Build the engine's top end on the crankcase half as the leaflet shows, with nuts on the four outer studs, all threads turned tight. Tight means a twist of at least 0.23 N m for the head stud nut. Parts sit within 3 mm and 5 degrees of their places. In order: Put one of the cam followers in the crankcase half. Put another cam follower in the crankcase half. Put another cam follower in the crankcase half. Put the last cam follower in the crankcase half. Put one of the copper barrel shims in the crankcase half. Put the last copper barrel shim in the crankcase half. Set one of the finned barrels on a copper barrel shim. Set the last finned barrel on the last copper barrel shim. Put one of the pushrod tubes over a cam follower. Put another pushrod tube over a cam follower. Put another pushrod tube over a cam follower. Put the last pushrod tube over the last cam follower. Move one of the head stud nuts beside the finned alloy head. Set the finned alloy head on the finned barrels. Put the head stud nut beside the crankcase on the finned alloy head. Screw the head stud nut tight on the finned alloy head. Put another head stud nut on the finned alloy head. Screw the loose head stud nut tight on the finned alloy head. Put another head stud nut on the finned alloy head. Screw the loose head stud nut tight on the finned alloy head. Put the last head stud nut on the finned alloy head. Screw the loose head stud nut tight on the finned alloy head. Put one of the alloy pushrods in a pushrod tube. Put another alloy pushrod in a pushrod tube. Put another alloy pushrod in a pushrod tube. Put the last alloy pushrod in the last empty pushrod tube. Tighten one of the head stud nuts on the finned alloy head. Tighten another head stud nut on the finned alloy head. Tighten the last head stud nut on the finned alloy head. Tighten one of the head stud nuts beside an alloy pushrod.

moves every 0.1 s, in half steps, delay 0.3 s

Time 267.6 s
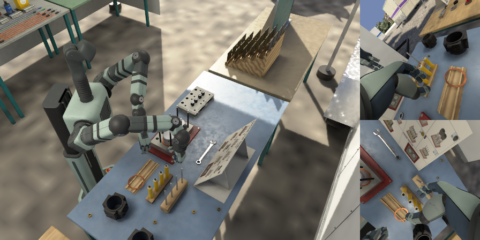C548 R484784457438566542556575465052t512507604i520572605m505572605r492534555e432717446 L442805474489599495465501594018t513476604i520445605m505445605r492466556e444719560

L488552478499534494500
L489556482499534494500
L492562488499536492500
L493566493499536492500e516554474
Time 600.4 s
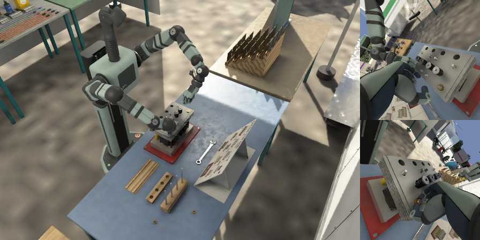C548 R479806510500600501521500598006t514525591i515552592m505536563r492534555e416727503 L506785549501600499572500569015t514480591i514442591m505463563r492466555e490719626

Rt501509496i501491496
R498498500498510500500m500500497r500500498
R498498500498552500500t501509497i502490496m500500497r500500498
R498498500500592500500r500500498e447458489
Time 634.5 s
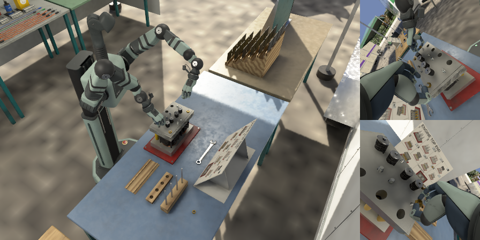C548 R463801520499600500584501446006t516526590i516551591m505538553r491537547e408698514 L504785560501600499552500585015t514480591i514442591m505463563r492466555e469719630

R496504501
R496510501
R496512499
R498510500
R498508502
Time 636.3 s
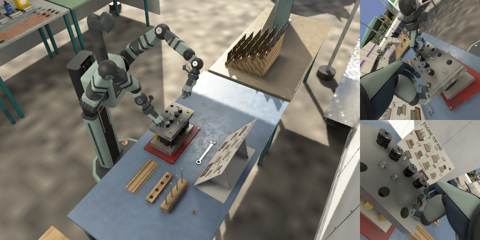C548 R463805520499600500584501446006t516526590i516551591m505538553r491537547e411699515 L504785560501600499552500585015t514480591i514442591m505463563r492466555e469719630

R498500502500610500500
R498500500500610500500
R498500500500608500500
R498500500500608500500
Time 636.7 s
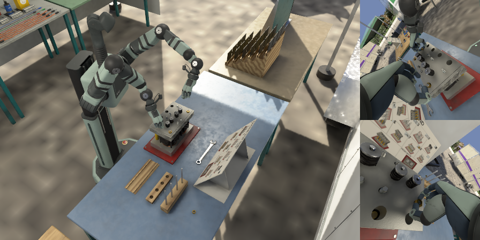C548 R463805520499600500533500406006t516526590i516551592m505538553r491537547e420704532 L504785561501600499552500585015t514480591i514442591m505463563r492466555e469719630

R498500500500608500500
R498500500500608500500
R498502500500600500500t500507497i501493496
R498502500500562500500t500502499i500497499e520528487
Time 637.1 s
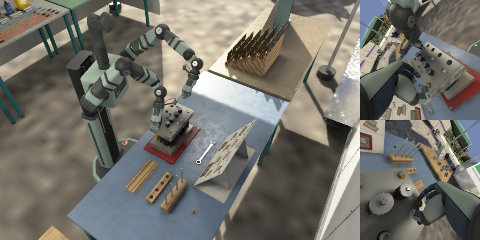C548 R463805520499600500452500413006t516526590i516551592m505538553r491537547e430713534 L504785560501600499552500585015t514480591i514442591m505463563r492466555e469719630

R498500500t500499500i500499500
R498498502500502498500i500501500
Rt500498500
Ri500501499
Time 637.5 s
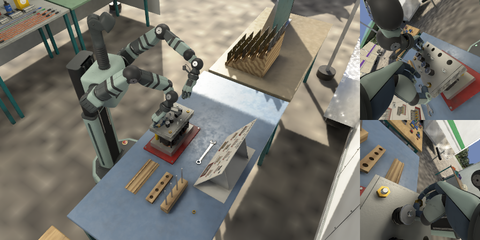C548 R463805520499600500411499454006t515526590i515552592m505538553r491537547e435719531 L504785560501600500552500585015t514480591i514442591m505463563r492466555e469719630

Rt500497500i500502499
Rt500499500
R496500499500492500500
R496498499500454500500
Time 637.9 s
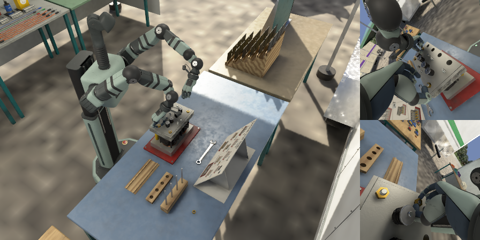C548 R463805520500600500411500454009t516524590i515554592m505538553r491537547e435719531 L504785560501600499552500585015t514480591i514442591m505463563r492466555e469719631

R498498500500412500500i500501500m500499502r500499502
R496498501500394500500m500499504r500498503
R494500501500392500500i499501500m500499504r500499504e463460502
R496500499500392500500t499500500m500500505r500499504
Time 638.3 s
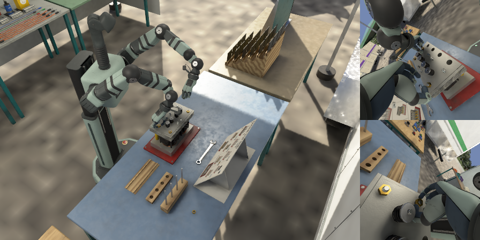C548 R463805520500600500425500434011t516523590i515555591m505538553r491537547e431715534 L504785560501600499552500585015t514480591i514442591m505463563r492466555e469719631

R498498498502392500500m500500505r501499504
R498498498502392500500r501499504e457464466
R498498498500392498500
R498498498500392498500m500500501r500500502
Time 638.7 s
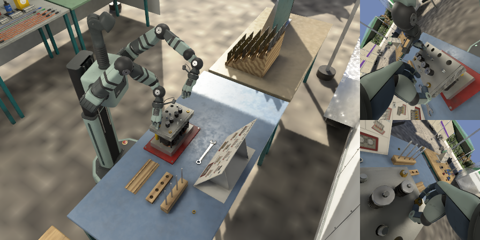C548 R463805520499600500499500400011t515523590i515556591m505536559r491535552e422705534 L504785560501600499552500585015t514480591i514442591m505463563r492466555e469719630

R498498500500400498500t500501500i500499500m500500501
R498498498500438498500t500505501i501496501
hold
Ri501495500
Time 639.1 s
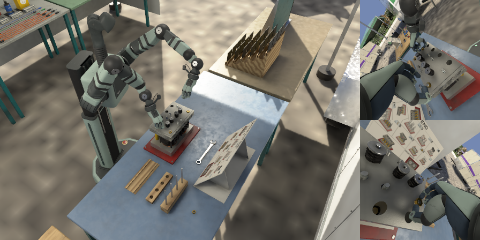C548 R462805520499600500573501432011t515523590i514556591m505536562r492534555e412699519 L504785560501600499552500585015t514480591i514442591m505463563r492466555e469719630

R499498504500500500500t500499499i500499499
R500500502t500502498i500496498m500500499r500500499
Rt501506496i501493496m500500497r500500497
Rt501509496i501492496
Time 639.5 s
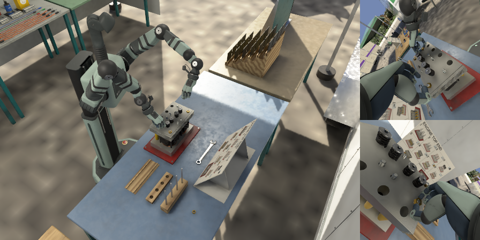C548 R462805520499600500584500446006t514526591i515553592m505536562r492534555e411699516 L504785560501600499552500585015t514480591i514442591m505463563r492466555e469719630

R498498500500508500500m500500497
R498498502500546500500t501509496i501491496m500500497r500500498
R498498502500588500500i502491496r500500498
R498500502500606500500m500500497r500500498e547526573
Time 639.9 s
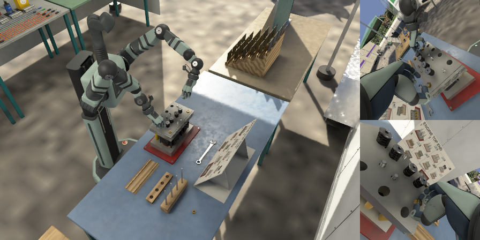C548 R463805520499600500584501445005t514526590i515552591m505536559r492534553e412699517 L504785560501600499552500585015t514480591i514442591m505463563r492466555e469719630

R500500502500610500500
R500500500500610500500m500500497r500500498
R500500500500608500500
R500500500500608500500
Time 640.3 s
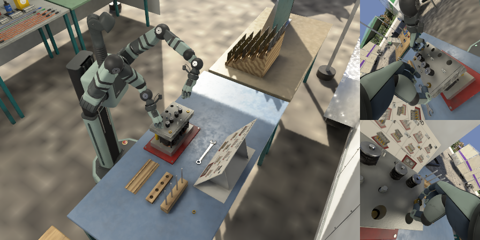C548 R463805520499600500533500406005t514526590i516552592m506537556r492534551e420704532 L504785561501600499552500585015t514480591i514442591m505463563r492466555e469719630

R500500500500608500500m500501499r500501498
R500500500500610500500
R500500500500602500500t502506497i501493496
R500500500500562498500t500502500i500497499r500499501
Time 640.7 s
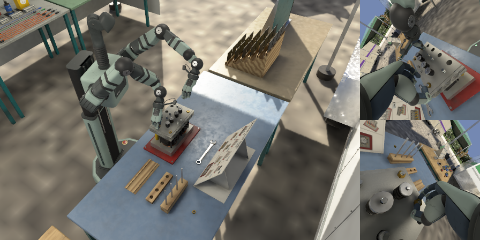C548 R463805520499600500452500412005t514527590i516552592m506537554r492534549e430713534 L504785560501600499552500585015t514480591i514442591m505463563r492466555e469719630

R498500500502520498500t500499500i500500499m500499501
R498500500i500501500
R498500500500500500500t500498500
Rt500498500i500501500
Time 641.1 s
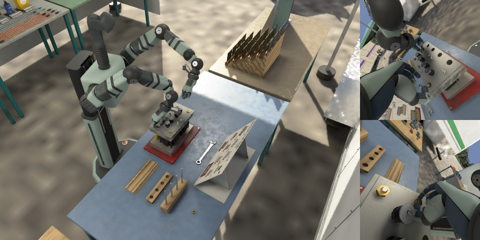C548 R463805520500600500411500454006t514527590i516553592m506537553r492534548e435719530 L504785560501600499552500585015t514480591i514442591m505463563r492466555e469719630

Rt500497500i500502500
Rt500499500
R496500499500492500500
R496500499500454500500m500500501r500500502
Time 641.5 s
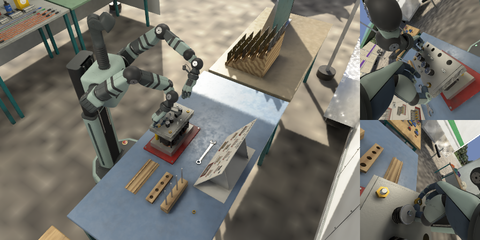C548 R463805521500600500411500455009t514524590i516555592m506536554r492534549e435719530 L504785560501600499552500585015t514480591i514442591m505463563r492466555e469719631

R496500499500412500500t500499500i499500499m500500505r500500504
R496498499500394500500r500500505e459454528
R496498499500390500500i499500500m500500505r500500504
R496498499500392500500m500500504
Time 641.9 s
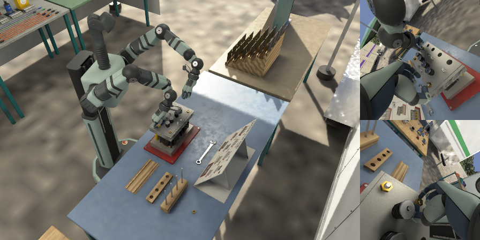C548 R463805520499600500432500427010t514524590i516556592m506536556r492534550e432715533 L504785560501600499552500585015t514480591i514442591m505463563r492466555e469719631

R498498498502392500500r500500502
R498498498502392500500t501500501
R498500498502392498500
R498498498500392498500
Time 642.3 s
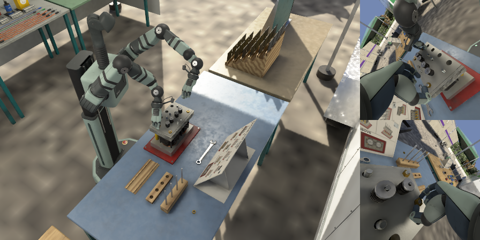C548 R463805520498600500509500400010t514523590i515556592m506536561r492534555e421705535 L504785561501600499552500585015t514480591i514442591m505463563r492466555e469719630

R498498500500400498500t500501500i500498500m500500501e467486407
R498498500500438498500t500505500i500495500
Ri500495500
Ri501495500
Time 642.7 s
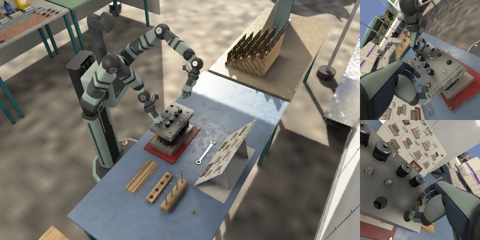C548 R462805520499600500579501439010t515523591i515556592m506536562r492534555e412699521 L503785560501600499552500585015t514480591i514442591m505463563r492466555e469719630

R500498502500500500500t500500499i500498499
Rt501504497i501495497m500500498r500500498
Rt501508495i501492494m500500497
Ri502491495r500500497
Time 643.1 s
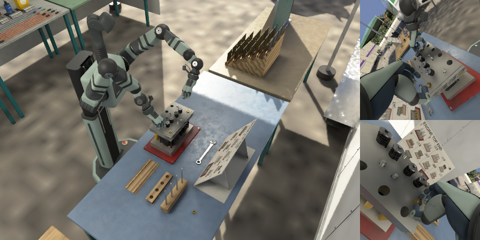C548 R463805520499600500584501446006t514525591i515552593m506536563r492534555e411699517 L504785560501600499552500585015t514480591i514442591m505463563r492466555e469719630

R498498502500508500500t501509496i502490495m500500497
R498498502500546500500m500500497r500500498
R498498502500588500500r500500498
R499498504498606500500m500500497r500500498
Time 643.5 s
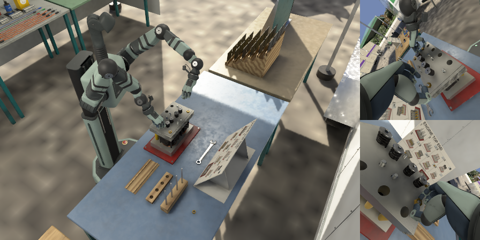C548 R463806520499600500583501444005t514526590i515551591m506536559r492534553e411699518 L504785560501600499552500585015t514480591i514442591m505463563r492466555e469719630

R500500502498610500500e552538539
R500500502500610500500m500500497r500500498e560546508
R500500500502610500500
R500500502500610500500
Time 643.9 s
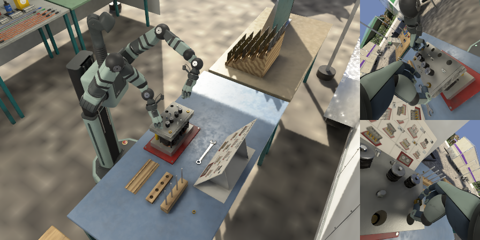C548 R462805520499600499523500403005t514526590i515552592m506536556r492534550e420704533 L503785561501600499552500585015t514480591i514442591m505463563r492466555e469719630

R500500502500608500500m500501499r500501498
R500500500500608498500
R500500500500602498500t501506497i501492496e533542485
R500500500500562500500t500502499i500497499r500499501
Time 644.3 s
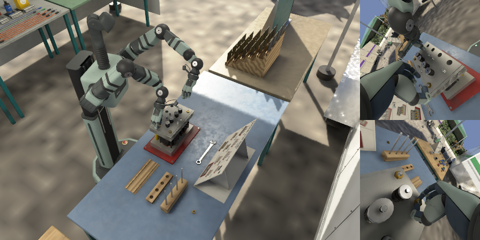C548 R463805520499600500443499418005t514526590i515552592m506537554r492534549e431714533 L504785560501600499552500585015t514480591i514442591m505463563r492466555e469719630

R500500500500520500500t500499500i501500500m500499501
Ri500501500
R498500498502500500500t500498500
R498500498i500501499
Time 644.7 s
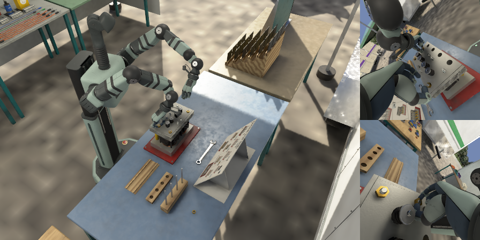C548 R463805521499600499411499454006t514526590i515553592m506537553r492534548e435719531 L504785560501600499552500585015t514480591i514442591m505463563r492466555e469719630

Rt500497500i500502499
Rt500499500
hold
Ri500501500m500500501r500500501
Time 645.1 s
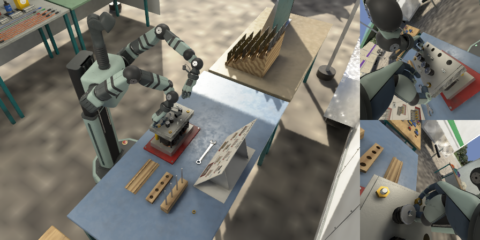C548 R463805521499600500411499455009t514524590i515555592m506536554r492534549e435719531 L504785560501600499552500585015t514480591i514442591m505463563r492466555e469719631

Rt500499500m500500504r500500504
Rm500500505r500500504
Rt500499501m500500505r500500504
R496498499500492500500m500500504r500500503
R496498499500454498500
R496500499500412498500m500501502r500500502
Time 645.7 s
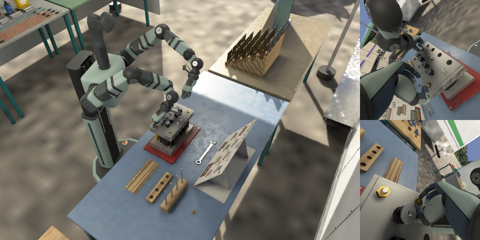C548 R463805521499600500411499454010t514523590i515556592m506536558r492533552e435719531 L504785560501600499552500585015t514480591i514442591m505463563r492466555e469719631

R496498499500394500500
R496498499500392500500
R496500499500392500500e463462490
R498500498500392500500
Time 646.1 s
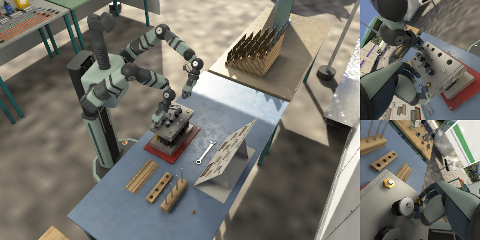C548 R463806520499600500440500420011t514523591i515556592m506536562r492533555e429712535 L504785560501600499552500585015t514480591i514442591m505463563r492466555e468719631

R500498498500392498500e461466465
R498498500502392498500
R498498500502392500500
R498498498500400498500t501502500i500498500
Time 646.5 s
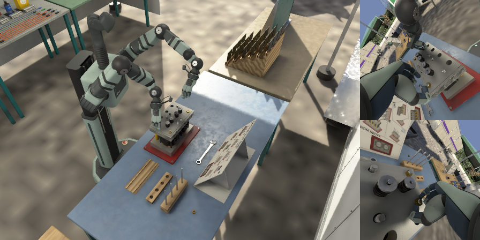C548 R463806520498600500520500402011t514523591i515556592m506537562r492533556e420704531 L504785560501600499552500585015t514480591i514442591m505463563r492466555e469719630

R498498498500438498500t501505500i500495500
hold
Ri500495500
Rt500499499i500499499
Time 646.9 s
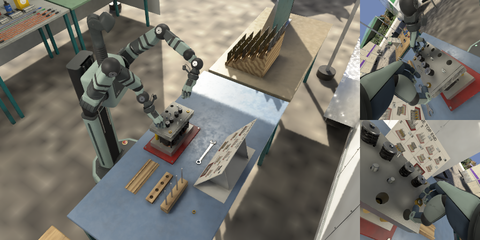C548 R462806520499600500582501443010t514524591i515555592m506537562r492533556e412700515 L503785560501600499552500585015t514480591i514442591m505463563r492466555e469719630

Rt500503497i501496497m500500498r500501498
Rt501507495i502492495m500500497r500500497
Rt501509496
R498498502500506500500t501509497i501491496m500500497r500500498
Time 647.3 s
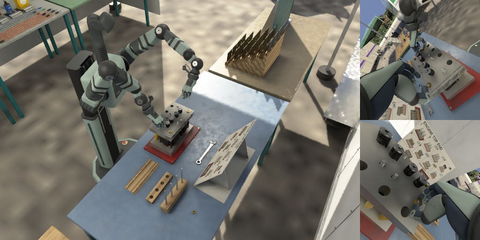C548 R463806520499600500584501446007t514525591i515552592m506537562r492533556e412700515 L504785560501600499552500585015t514480591i514442591m505463563r492466555e469719630

R498498502500546500500r500500498
R498498502500588500500m500500497r500500498
R498500502498606500500r500500498e546526575
R498500502498608500500m500500497r500500498
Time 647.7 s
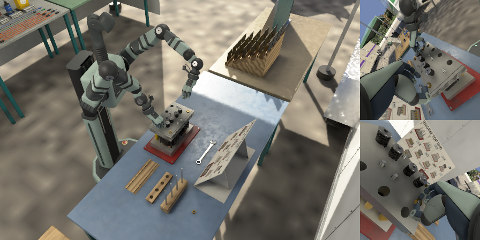C548 R463806520499600501580502440006t515526590i515552591m506537558r492534552e414700520 L503785560501600500552500585015t514480591i514442591m505463563r492466555e469719630

R500500500500608500500
R500500500500610498500m500500498r500501498
R498500500500610498500
R500500500500608500500m500501498r500501498
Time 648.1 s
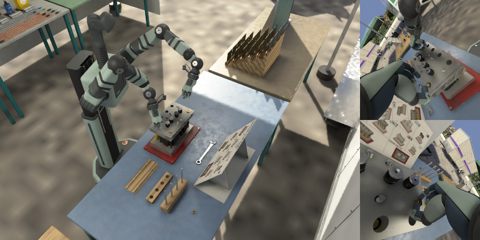C548 R463805520499600500513500401005t514526590i515552592m506537555r492534550e423706533 L504785560501600499552500585015t514480591i514442591m505463563r492466555e469719630

R500500500500608500500
R500500500500602498500t501506497i501493496e535542484
R498500500502562500500t500502499i500497499m500499501r500500501
R498500500502520500500t500499500i500499500
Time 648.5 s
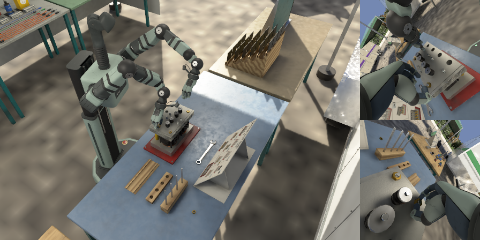C548 R463805520499600500435499424005t514527590i515552592m506538553r492535548e433716533 L504785560501600499552500585015t514480591i514442591m505463563r492466555e469719630

Ri500501500
R498500500t500498500
R498500500500500500500i500501499
Rt500497500i500502499
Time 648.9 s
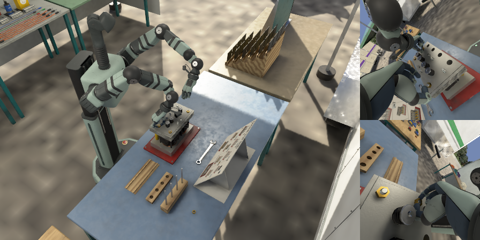C548 R463805520499600500411500455006t514526590i515553592m506537554r492535548e435719531 L504785560501600499552500585015t514480591i514442591m505463563r492466555e469719630

Rt500498500
R496500499500492500500t500499500
R496500499500454500500
R496498497500412498500m500500503r500499503
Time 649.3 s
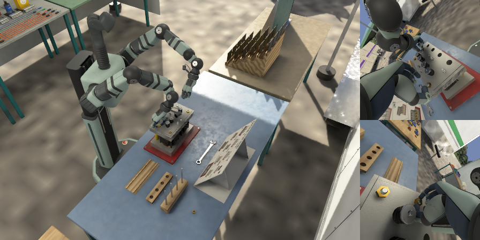C548 R463805521499600500411499455009t514524590i515555591m506537554r492535548e435719531 L504785560501600499552500585015t514480591i514442591m505463563r492466555e469719631

R496498499500394498500m500500505r500499504
R496498501500392500500m500500505r500499505
R496498499500392500500m500500505e461462491
R498498498500392500500t500499500r500500503
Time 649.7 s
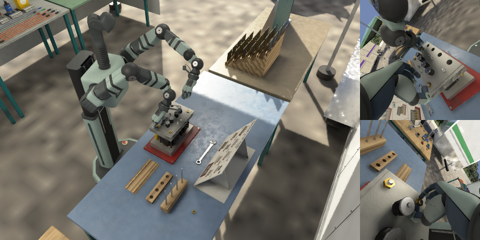C548 R463806520500600500440500420010t514523590i515556591m506537555r492534550e429712535 L504785560501600499552500585015t514480591i514442591m505463563r492466555e469719631

R501500496500392500500m499500503
R498500498502392498500e462470449
R496498499502392498500
R498498500500400498500t500501500i500499500
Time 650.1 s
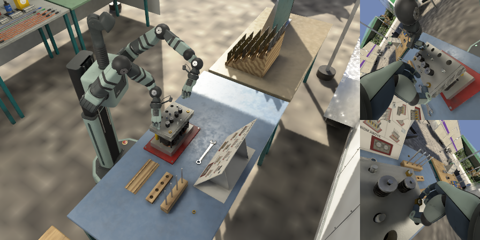C548 R463806520499600500520500402010t514523590i515556591m506537561r492534555e420703532 L504785560501600499552500585015t514480591i514442591m505463563r492466555e469719630

R498498498500438498500t500504500i500496500
R498498498
Rt500504500i500496500
R499498504498500500500t500498500
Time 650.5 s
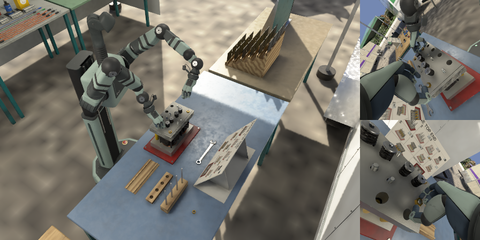C548 R462806520499600500582501443010t514523590i515556591m505537562r492534555e412700516 L503785560501600499552500585015t514480591i514442591m505463563r492466555e469719630

R500498502t501501499i501497499m500500499
Rt501505497i501494496m500500497r500500498
Rt501509496i502491495
R498498500500508500500i501492496m501500497r500500497
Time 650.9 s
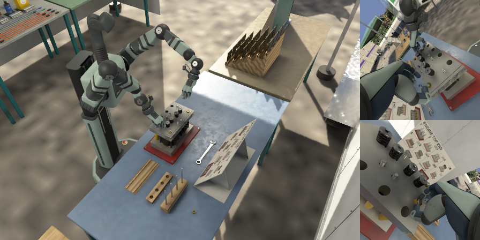C548 R463806520499600500584500446007t514525590i515553592m505536562r492534555e412700516 L504785560501600499552500585015t514480591i514442591m505463563r492466555e469719630

R498498500500546500500t501509497i502491496m501500497
R498500500500588500500r500500498
R498500502500606500500m500500497r500500498e545526570
R498500502500610500500r500500498
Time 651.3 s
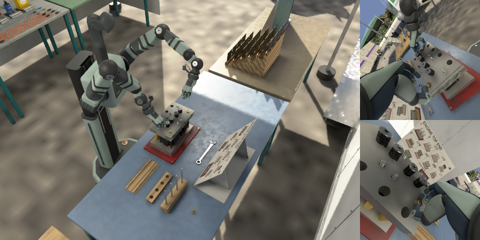C548 R463806520499600500580501440005t515526590i515551591m505536559r492534553e414700521 L504785560501600499552500585015t514480591i514442591m505463563r492466555e469719630

R500500502500610500500
R500502502500608500500m500500498r500500498
R498502500500608498500
R498500500500610500500
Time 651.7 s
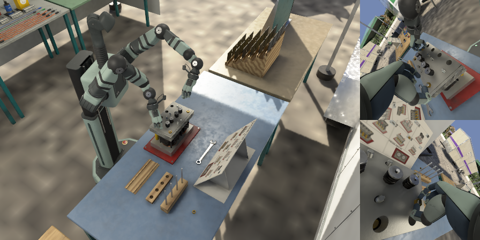C548 R463805520499600500512500401005t514526590i516551592m506537555r492534550e423706533 L504785560501600499552500585015t514480591i514442591m505463563r492466555e469719630

R500500500500610500500m500501499r500501499
R500502500500600500500t501506497i500493496e535546484
R500502500502562500500t501502499i500497499r500500499
R498500500502522500500t500499500i500499500m500499501r500499501
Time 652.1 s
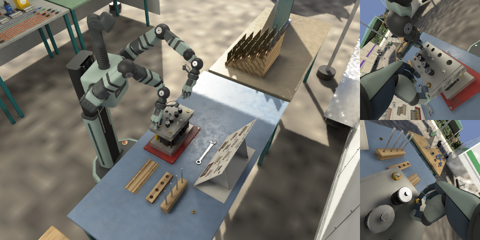C548 R463805520499600500434499425005t514527590i516552592m506537554r492534549e433716533 L504785560501600499552500585015t514480591i514442591m505463563r492466555e469719630

R498500500i501500500r500499501
Rt500498500i501501499
Rt500498500i500501499
Rt500497500i500502499
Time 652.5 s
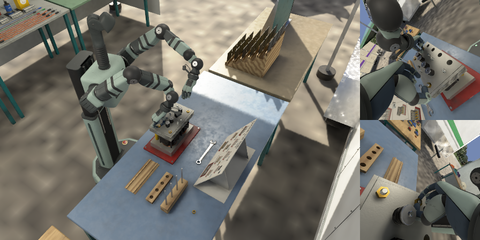C548 R463805520499600500411499455006t514526590i516553592m506537554r492534548e435719531 L504785560501600499552500585015t514480591i514442591m505463563r492466555e469719630

Rt500499500i500502500
R496500499500492498500
R496500499500454498500i500501500m500500502r500500501
R496498499500412500500t500499500i499500500m500500505r500500504e469464537
